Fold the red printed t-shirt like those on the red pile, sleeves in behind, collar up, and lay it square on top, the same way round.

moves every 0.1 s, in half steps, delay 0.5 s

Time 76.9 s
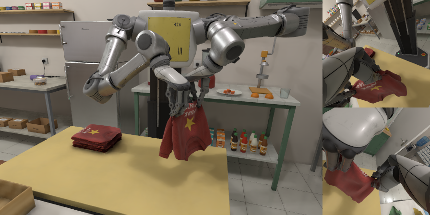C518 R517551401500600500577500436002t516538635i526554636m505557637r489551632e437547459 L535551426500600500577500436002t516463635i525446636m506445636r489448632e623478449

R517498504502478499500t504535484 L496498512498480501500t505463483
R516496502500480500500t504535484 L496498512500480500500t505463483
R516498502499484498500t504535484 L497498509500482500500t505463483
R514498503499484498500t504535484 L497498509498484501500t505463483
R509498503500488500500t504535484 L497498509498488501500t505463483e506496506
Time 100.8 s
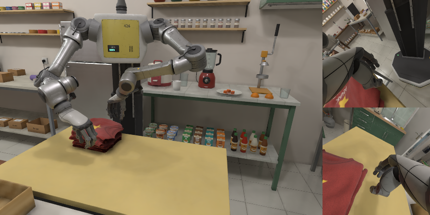C518 R428597432507599512589499455037t514524634i525577635m506577635r489578631e355551509 L446597505500600499576499435038t514476634i525422635m507422636r489422631e544515494

R503500508 L497502495
R504498509 L498500494
R502500511 L497498492
R502500511 L496498491
R502498511 L497498488e489490490
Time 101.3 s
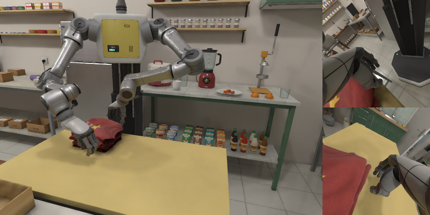C518 R428605433506599513589500455037t514524634i525577635m506577635r489578631e357552510 L446605504500600500576500434038t514476634i525422635m507422636r489422631e542519495

R502498511 L497498488
R502498511 L497498488
R503498512 L495500489
R503498512 L497500488
R503498512 L497498488
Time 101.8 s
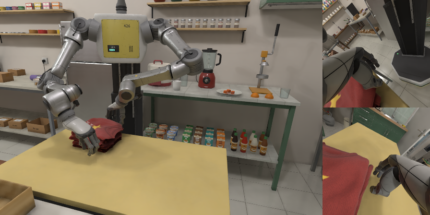C518 R429605435506599513589500455037t514524634i525577635m506577635r489578631e357553512 L445605502500600500576500434038t514476634i525422635m507422636r489422631e541519494

R503498512 L496498486
R503498512 L494498487
R502498511 L495498489
R502498511 L497498488
R502498511 L497498488
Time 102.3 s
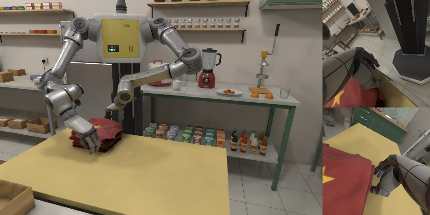C518 R430605437506599513589500455037t514524634i525577635m506577635r489578631e356554514 L444605498500600500575500434038t514476634i525422635m507422636r489422631e539518493

R504498509 L496498491
L498498494
R502500506i500501500
hold
Lt499504501
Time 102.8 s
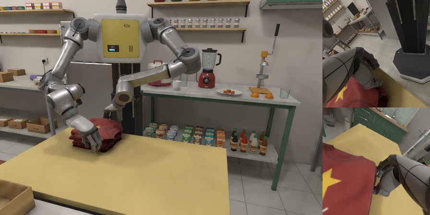C518 R430605440506599513589500455037t514524634i525577635m506577635r489578631e355555515 L443605494500600500576500434038t514476634i525422635m507422636r489422631e537517492

hold
R500496504i501500501 L500496500t499505501
R502494503t500499500 L500492500t499505500
R502492503 L500488500t499505500
R502492503i501500500 L500488500t499505500
R499490503 L501488502
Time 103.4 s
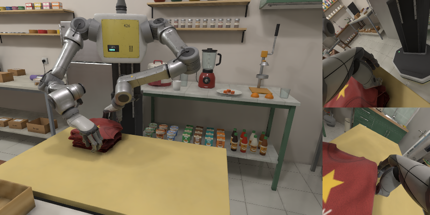C518 R430605440506599512589500455037t514524634i524578635m506577635r489578631e355556516 L442605492500600500576500435036t515474634i525422635m507422636r489422631e536517491

R499488503 L501488502
R502488503 L501486502
R502488503 L501484502
R500486504t500501500 L500484500t500502500
R500484504i500499499 L498484497t500501500
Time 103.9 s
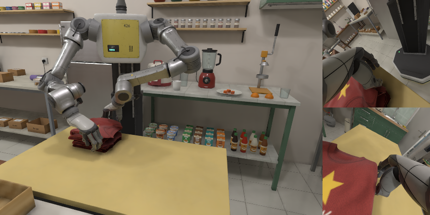C518 R431604440506599513589500455038t514523634i525578636m506577635r489578631e355555516 L442603492500600500576500435039t514477634i525422635m507422636r489422631e537516491

R503484508 L497484495
R504486509 L497484492t500501500
R505490511t500502500 L496488491
R506494513 L495492489
R508496516t501504499 L494494487
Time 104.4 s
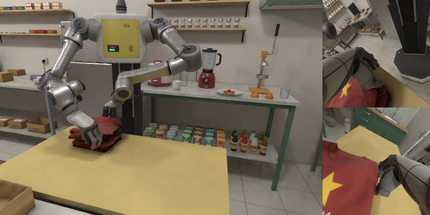C518 R430601441506599512589500455039t514523634i525578636m506577635r489578631e354555515 L443600492500600500576500435040t514478634i525422635m507422636r489422631e538515491

R509496518t501506499 L493494485
R511496517t501508499 L493492481t499508501
R512498519t502510499 L491492479t498510501
R513500520t502512499 L491494479t498512501
R514502522t502513499 L489494479t498513502
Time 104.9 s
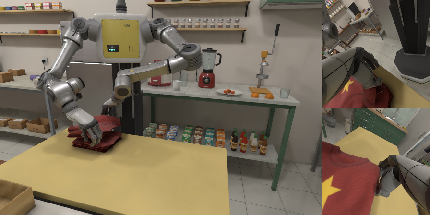C518 R430598441506599512590500455041t513519635i525577635m506577635r489578631e353554515 L443597491500600501576500435034t515473634i525422635m507422636r489422631e538513490

R514502522t502514498 L489494479t497515502
R503498508t501505499 L497500495t500502500
Rt500501500 Lt500499500
Rt500499500 Lt500497500
Rt500498500 Lt500498500
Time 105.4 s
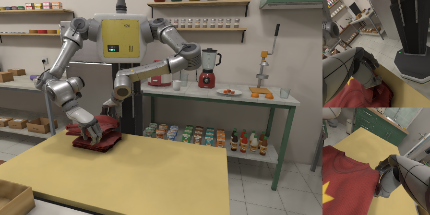C518 R431598443506599513590500457038t514523634i525577635m506577635r489578631e352554515 L442597488500600500577500436037t514475634i525422635m507422636r489421631e537513490

Rt499497500 Lt500498500
Rt499497501
Rt499497501 Lt500499500
Rt499497501
hold
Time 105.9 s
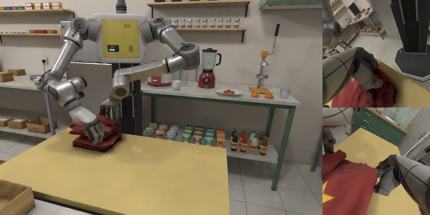C518 R432598444506599513589500455032t515529633i525577635m506577635r489578631e353556517 L441597486500600500576500435040t514478634i525422635m507422636r489422631e535512489

hold
Rt500499500
hold
Lt500501500
Lr500500501
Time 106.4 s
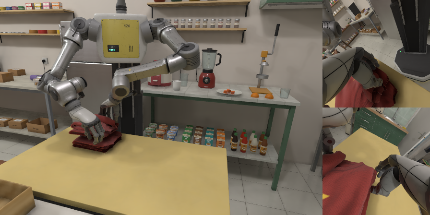C518 R432598444506599513589500455037t514524634i525577635m506577635r489578631e353556517 L441597486500600500576500434038t514476634i525422635m507422636r489422631e535512489

hold
Lt500502500
Lr499501500
hold
Rt500501499
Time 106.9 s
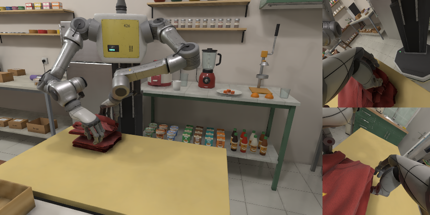C518 R432598444506599513589500455038t514523634i525577635m506577635r489578631e353556517 L441597486500600500576500434037t514475634i525422635m507422636r489422631e535512489

Lr500500499
Lt500502500
hold
hold
hold
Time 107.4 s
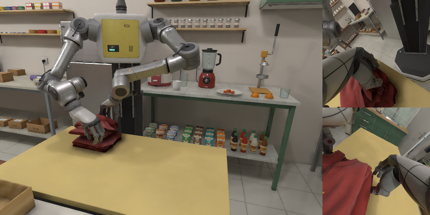C518 R432598444506599513589500455038t514523634i525577635m506577635r489578631e353556517 L441597486500600500575500434038t514476634i525422635m507422636r488422632e535512489

hold
Lt500501501
Rt500500501
hold
hold
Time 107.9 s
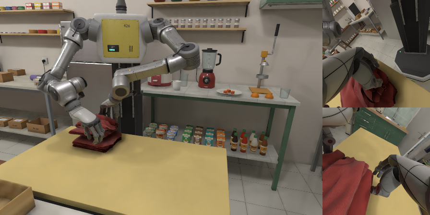C518 R432598444506599513589500455037t514524634i525577635m506577635r489578631e353556517 L441597486500600500576500434038t514477634i525422635m507422636r488422631e535512489

Rt500501500
hold
Lr500500501
hold
Lt500502500
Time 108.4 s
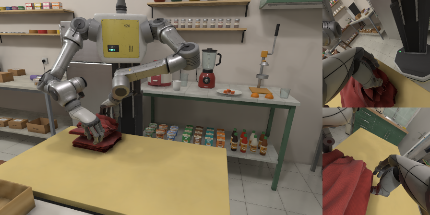C518 R432598444506599513589500455038t514523634i525577635m506577635r489578631e353556517 L441597486500600500576500434038t514476634i525422635m507422636r488422631e535512489

hold
hold
hold
Lt500502500r500500499
hold
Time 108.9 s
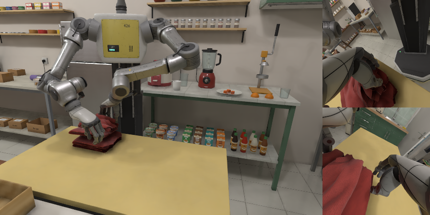C518 R432598444506599513589500455037t514524634i525577635m506577635r489578631e353556517 L441597486500600500576500434038t514476634i525422635m507422636r489422632e535512489

Lt500503500
hold
hold
hold
hold
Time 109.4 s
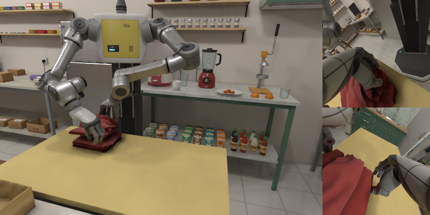C518 R432598444506599513589500455037t514524634i525577635m506577635r489578631e353556517 L441597486500600500576500434038t514476634i525422635m507422636r489422631e535512489

Rt500500499 Lt500501500
hold
hold
hold
Lr500500501
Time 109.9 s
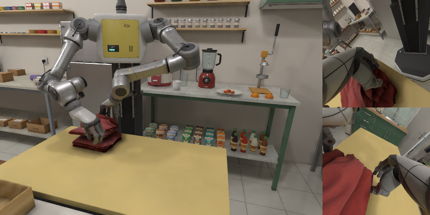C518 R432598444506599513589500455037t514524634i525577635m506577635r489578631e353556517 L441597486500600500576500434039t514477634i525422635m507422636r489422631e535512489

hold
hold
hold
Rt500501500
Rt500501501
Lr499500499
Lt500501501
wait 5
Rt500500499
Lt500503500r500501501
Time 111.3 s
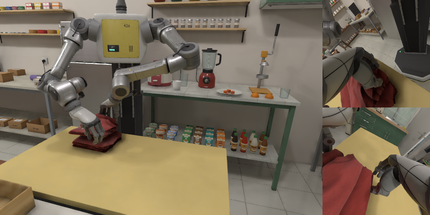C518 R432598444506599513589500455037t514524634i525577635m506577635r489578631e353556517 L441597486500600500576500434037t514476635i525422635m507422636r488421631e535512489

hold
Rt500499500
hold
hold
Lt500502500
Lr500500499
hold
Rt500500501
Lr500499500
Lt500501500
Rt500501500
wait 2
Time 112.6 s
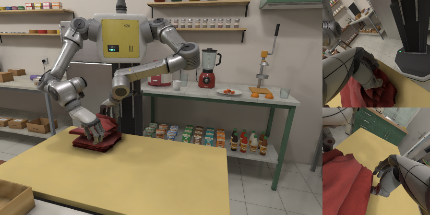C518 R432598444506599513589500455038t514523634i525577635m506577635r489578631e353556517 L441597486500600500575500434039t514477634i525422635m507422636r489422631e535512489

hold
Rt500501499
R500500500
R499502498
R499502498 Lr500500501
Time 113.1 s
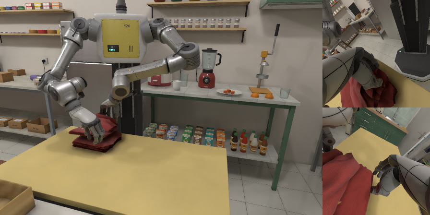C518 R432598444506599513589500455038t514523635i525577635m506577635r489578631e353556517 L441597486500600500576500434038t514476634i525422635m507422636r489422631e535512489

R499502498
R500504496
R498504494 Lt500499500
R498504497 Lr500500499
R498506497t500499500
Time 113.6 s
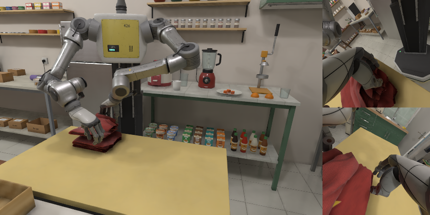C518 R432598444506599513589500455037t514524634i525577635m506577635r489578631e353556517 L441597486500600500576500434038t514476634i525422635m507422636r489421631e535512489

R498508494
R498508494
R497508492
R497506492
R496504491 Lm499501499
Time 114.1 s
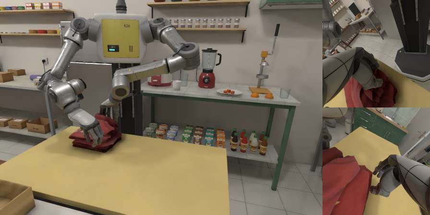C518 R431600443506599513589500455036t514524634i525577635m506577635r489578631e353555516 L441597486500600500576500434038t514477634i525422635m507422636r489422632e535512489

R496500486
R496498483
R494498483
R493498481 Lm501499500
R493494481 Lm501499501
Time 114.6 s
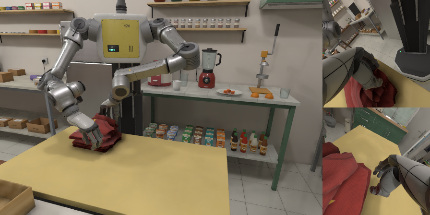C518 R431603440506599513589500455037t514524634i525577635m506577635r489578631e354555515 L441597486500600500576500434038t514476634i525422635m507422636r489422631e535512489

R496488483
R496484486
R497480488
R496480491
R497482492
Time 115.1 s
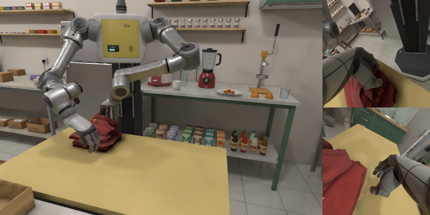C518 R429603435506599513589500455037t514524634i525577635m506577635r489578631e356553512 L441597486500600500576500434038t514476634i525422635m506423635r489422631e535512489

R499488498
hold
hold
R501498502
hold
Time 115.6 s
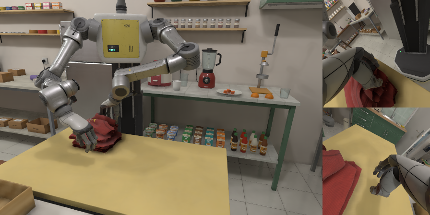C518 R428599431506599513589500455037t514524634i525577635m506577635r489578631e356550509 L441597486500600500576500434038t514476634i525422635m507422635r489422631e535512489

hold
R498498501
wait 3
L498498497
L496498491
L495498489
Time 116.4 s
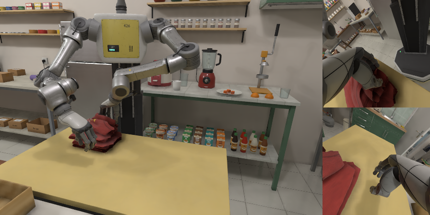C518 R428598430506599513589500455037t514524634i525577635m506577635r489578631e356550508 L441597486500600500576500434038t514476634i525422635m507422636r489422631e535512489

L494498487
L493498485
L495498484r500500501
L496498486
L496498486e487496494
L497498488r499501500e486496493
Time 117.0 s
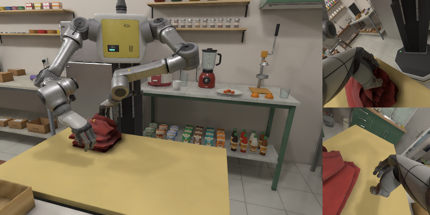C518 R427598430506599513589500455037t514524634i525577635m506577635r489578631e356550508 L440597484500600500576500434038t514476634i525422635m507422636r489421631e534512489

L495498489
L496498491
L497498492
L498498494r500501499
L500498496
